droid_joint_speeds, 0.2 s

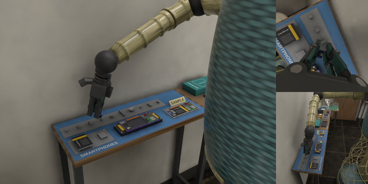R joints 84 37 68 109 64 59 54, 695 -60 74, 22 11 -97, 48 -88 1, 19. Torso joints 815. Camera -2 550 636, 55 -70 -46, -78 -62 2

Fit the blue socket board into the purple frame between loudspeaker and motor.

[0.09, 0.01, -0.11, 0.01, 0.25, -0.13, -0.79, 0.87, 0.000]
